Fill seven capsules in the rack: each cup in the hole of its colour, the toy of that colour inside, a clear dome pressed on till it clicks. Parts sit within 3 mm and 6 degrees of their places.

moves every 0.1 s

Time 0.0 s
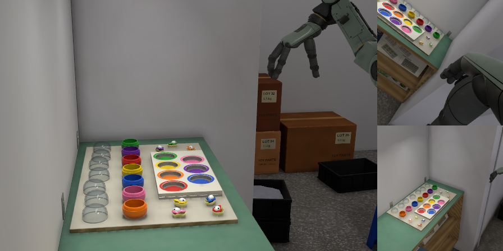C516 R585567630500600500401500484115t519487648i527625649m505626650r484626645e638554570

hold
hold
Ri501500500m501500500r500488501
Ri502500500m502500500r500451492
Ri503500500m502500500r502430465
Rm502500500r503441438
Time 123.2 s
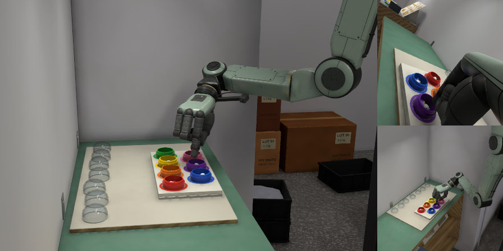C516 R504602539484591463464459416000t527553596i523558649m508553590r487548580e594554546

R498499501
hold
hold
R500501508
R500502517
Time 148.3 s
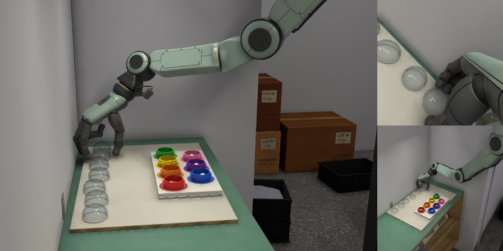C516 R441611563499600500407499463058t520517648i531595650m508594649r487548580e547532556

Rt500504500i500497500m500497500
Rt500505500i500495500m500496500
Rt500505500m500496500
Rt500504500i500495500m500496500
Rt500504500i500495500m500496500
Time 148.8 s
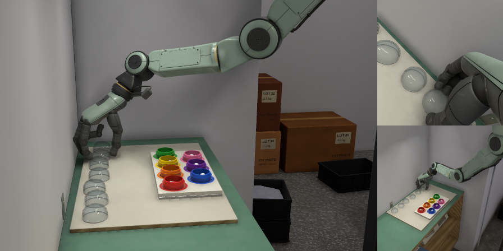C516 R440611563499600500407499463048t520522649i531590650m508588649r487548580e546532556

Rm500496500
Rt499500500i500501500m500501500
Rt500505500i500499500m500499500r500500499
Rt501510498i500496499m500497499r500500496
Rt501513498i499494499m500495499
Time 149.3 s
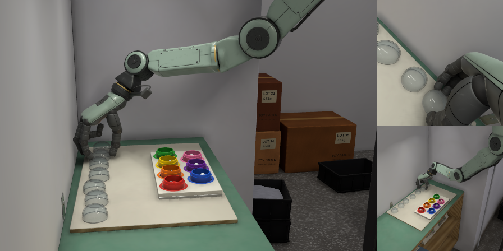C516 R440611563500600500407500463044t520525649i531587650m508587650r487548577e546531556

R501495500t501511498m500495499r500500496
R503486499t501512498i499493499m500493498r500500497
R510480499i500492499r500500497
R520479498r500501497
R530482497r500501497
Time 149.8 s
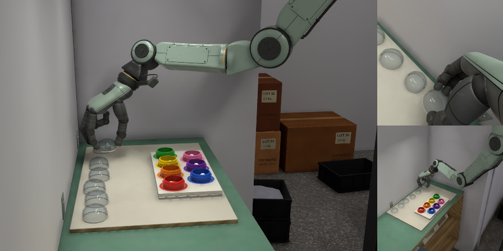C516 R446602562499600500407500463042t520525648i531586650m508586649r487549572e553537554

R538489496
R544496496i499494499r500501497
R548499496
R550500496
R550502496r500501498
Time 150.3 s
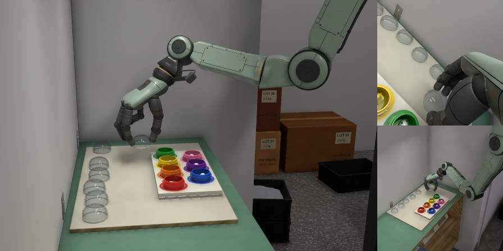C516 R471600560499600500407499463042t520525648i531586650m508586649r487550569e577550549

R545503496
R534505497
R521505498
R510504499
hold
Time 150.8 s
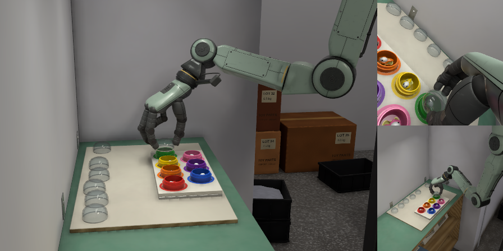C516 R485601559499600500407500463042t520525649i531586650m508586649r487551567e591554544

hold
hold
R500501501
R500503502
R500505501
R500506500
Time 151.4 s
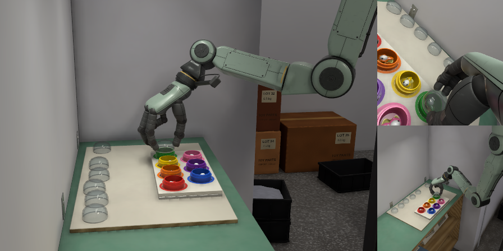C516 R485603560500600500407500463042t520525649i531586650m508586649r487551567e591554545

R501507500
R501508500
R501510500
R501512500
R501512499
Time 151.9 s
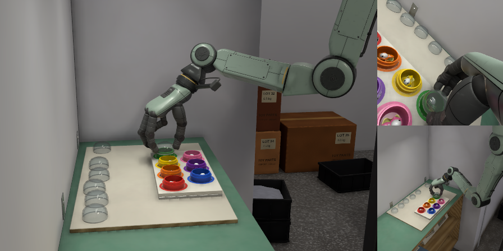C516 R484605560499600500407499463043t520524648i531586650m508585649r487551567e591554545

R501511499
R501505500
R501500500
R501500500
hold
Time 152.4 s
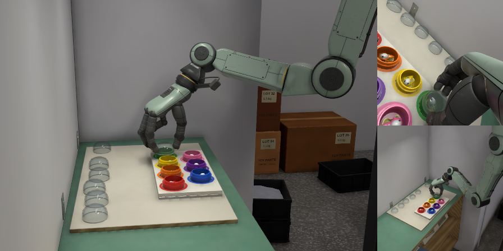C516 R484604560500600500407500463043t520524648i531586650m508586649r487551567e591554545

hold
Rt500507499i500497499m500497499
Rt500499500i500499500m500499500
Ri500501500m500501500
Rt500499500
Rt500499500i500501500m500501500
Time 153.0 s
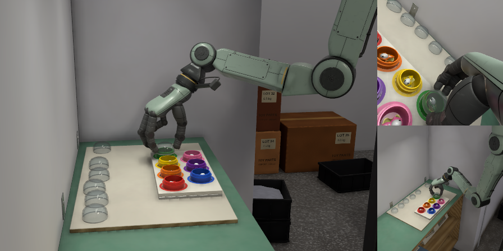C516 R485604560500600500407500463046t520522649i531588650m508587649r487551567e591554545

Ri500501500m500501500
Rt500495500i500505500m500506500r500500501
Rt500494500i499509500m500509500r500498506
Rt500496500i499507500r500497508
Ri500503500m500503500r500498508
Ri500499500r500500506
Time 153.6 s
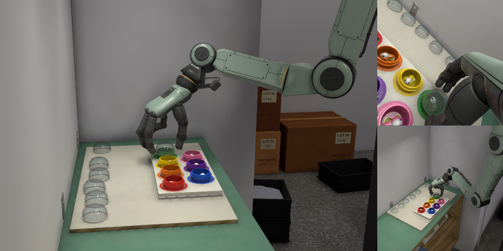C516 R485605560500600500407500463060t519517649i530596650m508596649r487548575e591554545

Rr500500504
hold
R500499500
R499495501r500500501
R496487502500501500500
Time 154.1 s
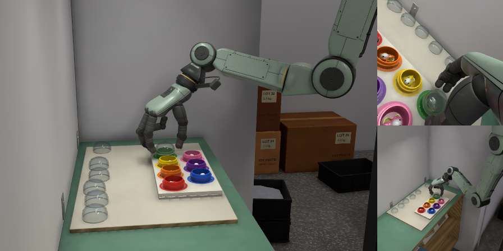C516 R485604560500600500407500463060t519517649i531595650m508596649r487548579e591554545

R489482505500503500500
R479482510500505500500
R469487515500508500500
R460492519500511500500
R457496521500513500500
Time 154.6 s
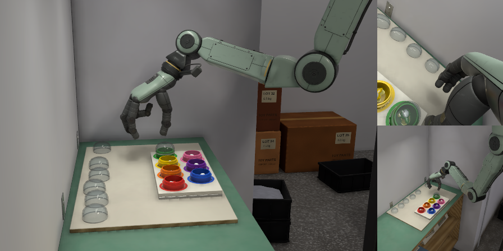C516 R471596566500600500403500475060t519517649i531595650m508596649r487548580e579550549

R456498522500514500500
R456500521500514501500
R456501521501513501500
R459503520501512501500
R462507518501510501500
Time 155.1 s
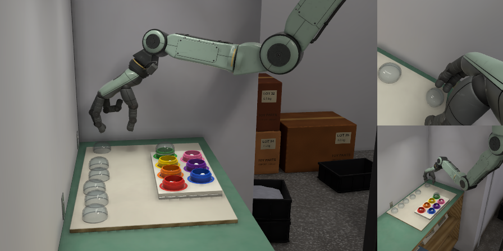C516 R447596578501600499400501500059t519517649i531595650m508596649r487548580e558540555

R471512514501507501500
R484514508
R494512504
R499506501
R500501500
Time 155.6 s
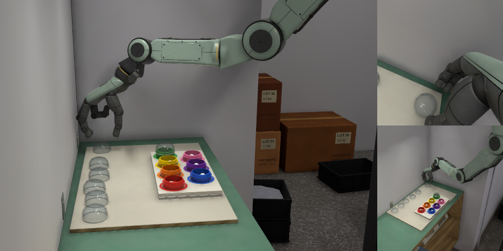C516 R438602582501600500400501506059t519517649i531595650m508596649r487548580e549533558

hold
hold
R499511497
R497520495
R498521496
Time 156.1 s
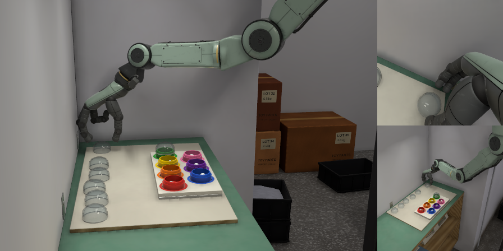C516 R437607581501600500400501506059t519517649i531595650m508596649r487548580e548532558

R499516498
R500509500
hold
R501500500
hold
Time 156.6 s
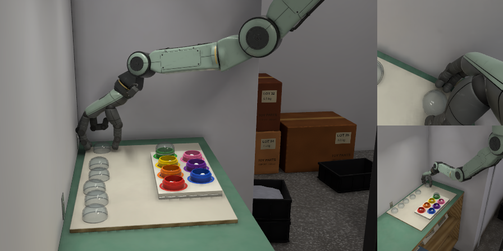C516 R437611581500600500400500506059t519517649i531595650m508596649r487548580e546531558

Rt500502500i500498500m500499501
Rt500505500i500495500m500496501
Ri500495500m500495500
Rt500504500i500495500m500495500
Rt500504500i500495500m500495500
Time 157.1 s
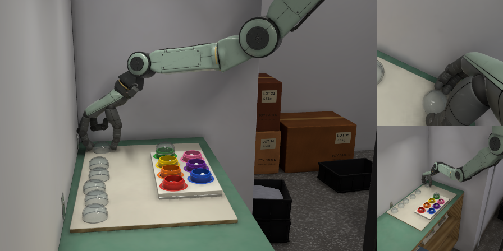C516 R437611581500600500400500506050t520521649i531590650m508591650r487548580e547531558

Ri500495500m500495500
Rt500504500i500499500m500495500
Rt500499500m500495500
Rt500503499i500498499m500499499
Rt500508499i500495499m500497499r500501498
Rt501514498i500493499m500496498r500500496
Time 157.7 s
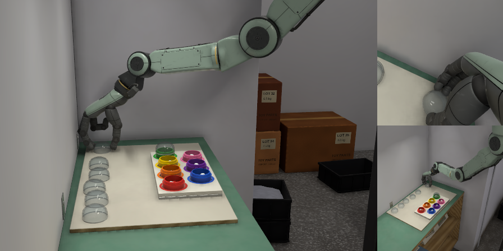C516 R437611581500600500400500506045t519523648i531586650m508587650r487548579e547531558

Rm500495498
R500498500t501513498i499493499m499493498r500500496
R500490500i499493499r500500497
R501480499r500500497
R506473496t501513498i499493499m500495499r500501497
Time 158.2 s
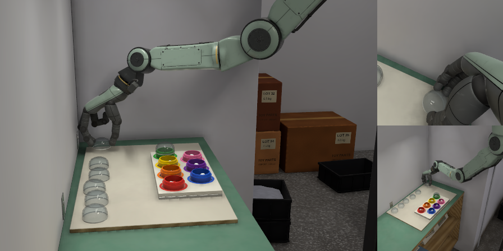C516 R437606580500600500400500506041t520525649i531585650m508585649r487548573e548533557

R513472491
R521478486r500501497
R528485481
R535492477r500501497
R540497473
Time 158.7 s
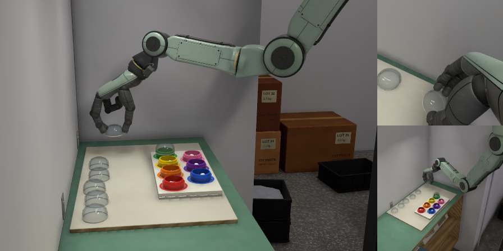C516 R450596572499600500400499506041t520525649i531585650m508585649r487550569e563544551

R543500471
R544501471r500501499
R544501471
R544501471
R543501471
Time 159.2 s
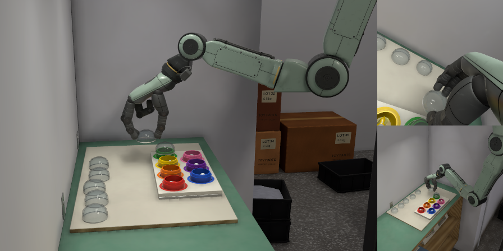C516 R474595556499600500400499506041t520525649i531585650m508585649r487551567e588553542

R543502470
R544502470
R544502471
R540505474
R536509476
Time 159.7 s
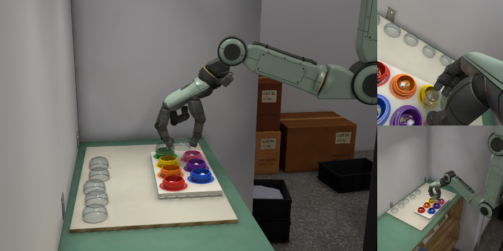C516 R498596541500600500400499506041t520525649i531585650m508585649r487551567e613556537

R525513483
R513515491
R505511496
hold
hold
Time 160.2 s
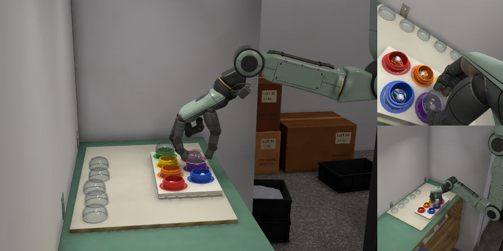C516 R506602536500600500400500506041t520525649i531586650m508585650r487551567e621555537

hold
R500501501
R500503501
R500505501
R500507501
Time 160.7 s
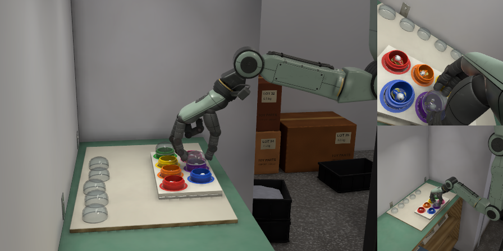C516 R506603536500600500400500506042t520525649i531586650m508585650r487551567e621555537

R500508500
R501509500
R501511500
R501513500
R501513500
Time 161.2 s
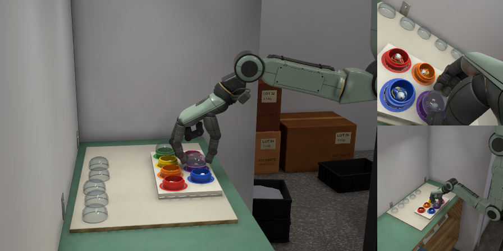C516 R505605536499600500400499506042t520523649i531585650m508585649r487551567e621555537

R501511500
R501506500
R502501500
R501501500
hold
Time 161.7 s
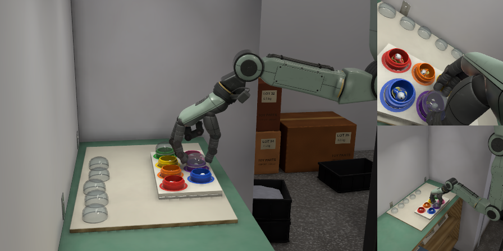C516 R505604536500600500400500506042t520524649i531585650m508585649r487551567e622555537

hold
R500500500
hold
hold
hold
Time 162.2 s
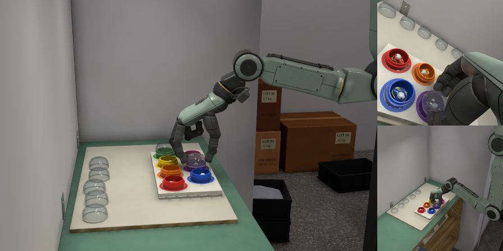C516 R505604536500600500400500506042t520524649i531586650m508585649r487551567e621555537

R500500500
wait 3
Rt501512498m500494498
R500501500t500506499i500497499m500497499
R501502500t500499500i500501500m500501500
hold
Ri500501500m500501500
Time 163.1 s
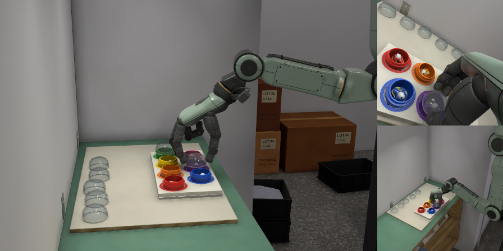C516 R506604536500600500400500506044t520523649i531587650m508586649r487551567e622555537

Rt500499500m500501500
Rt500498500i500501500m500502500
Rt500494500i500506500m500506500r500499501
Rt500493500i499510500m500510500r500498506
Rt500496500m500507500r500497508
Rt500499500i500503500r500498508
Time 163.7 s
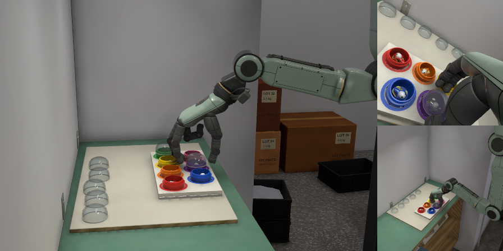C516 R506605536500600500400500506061t519516649i530596650m508596649r487549573e622555537

Ri500499500r500499506
Rm500499500r500500504
hold
hold
R498494499r500500501
R496484497
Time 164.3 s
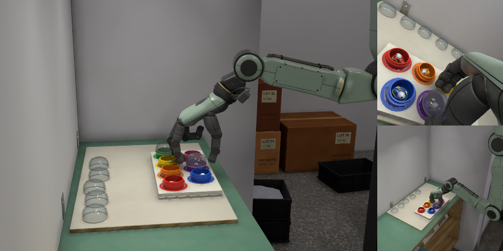C516 R505604536500600500400500506060t519517649i530596650m508595649r487548579e621555537

R489479491500502500500
R480479484500504500500
R470485476500505500500
R462492470500507500500
R458496467500508500500
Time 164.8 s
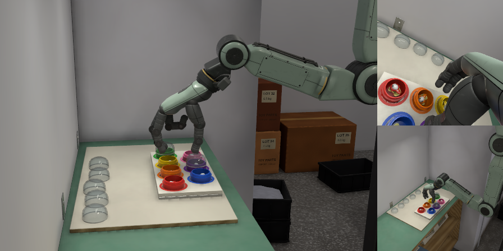C516 R493595526500600500401500514060t519517649i530595650m508595649r487548580e606556537

R458498466500508500500
R458499467500508500500
R458500467500509500500
R458500466499509501500
R458500466499508501500
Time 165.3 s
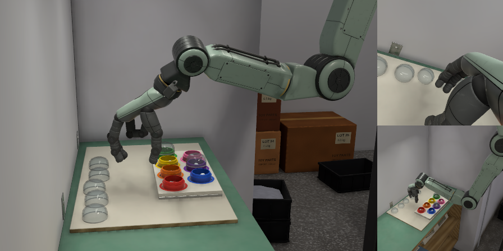C516 R471594509501600501404501529060t519517649i530595650m508595649r487548580e580551527

R460503468500507501500
R463509471500506501500
R472515478500504501500
R484518488
R494515495
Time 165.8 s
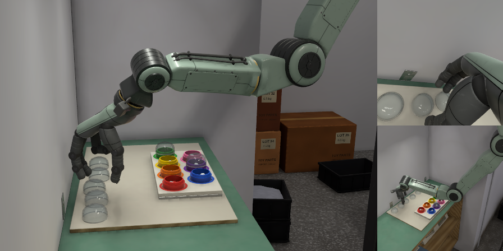C516 R452600493501600501408500540060t519517649i530595650m508595649r487548580e561541517

hold
hold
hold
R499503500
R498511498
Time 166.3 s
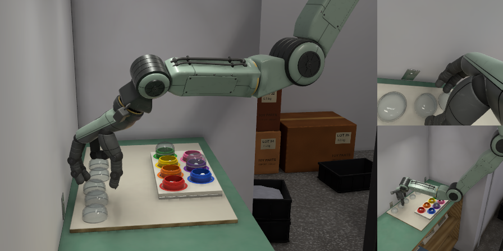C516 R452602492500600500408500539060t519517649i530595650m508595649r487548580e561541517

R497519497
R498520498
R499517499
R500510500
hold
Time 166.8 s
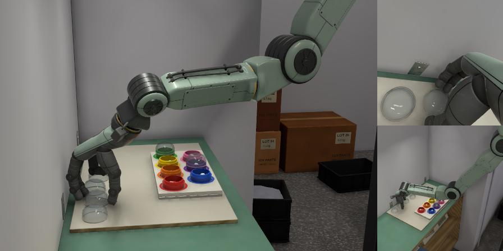C516 R451611491500600500408500539060t519517649i530595650m508595649r487548580e559539516

hold
Rt500502500i500498500m500499500
Rt500505500i500495500m500496500
Ri500495500
Rt500505500i500495500m500496501
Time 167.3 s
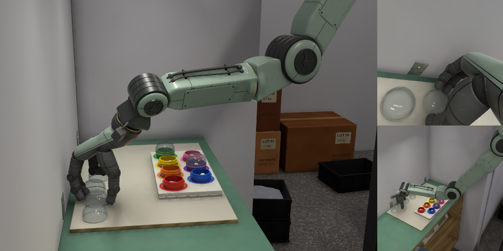C516 R451611491500600500408500539052t519520649i530591650m508592649r487548580e559540516

Rt500504500i500494500m500496501
Rt500504500i500494500m500495500
Rt500504500i500499500m500494500
Rt500499500m500498500
Rt500505499i500496499m500498499r500500499
Rt501510498i500494499m500496498r500500497
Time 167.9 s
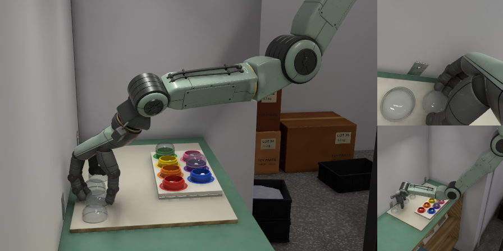C516 R451611491500600500408500539045t519523649i531586650m508587650r487548579e559540516

R501498500t501514498i499492499m500494498r500500496
R502490500t501513498
R505482502t501513498i499493499m500494499r500500496
R515479505t501513498i500492499m500494499
R525480509r500500497
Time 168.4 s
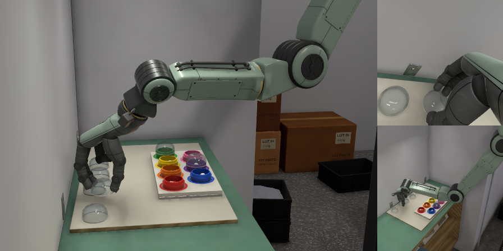C516 R455603493500600500408500539042t520524649i531585650m508586650r487548573e563542518

R535485513m500494498r500501497
R543492516
R547498517i499494498r500501497
R547500517
R547501517r500501498
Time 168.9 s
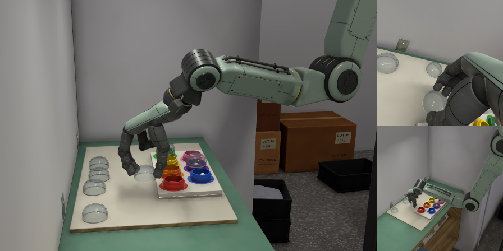C516 R479600502499600500408499539041t520524649i531584650m508585650r487550569e585552527

R544503516
R534505513r500502498
R522505508
R510503503
R502502501
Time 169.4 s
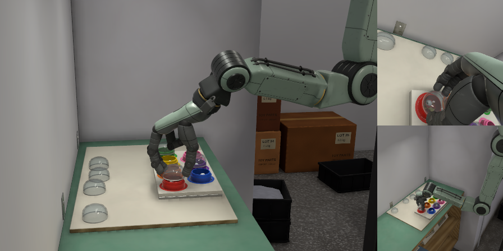C516 R492601507499600500408499539042t520524649i531585650m508586650r487552567e601555533

R500501500
hold
hold
R501501500
R501503500
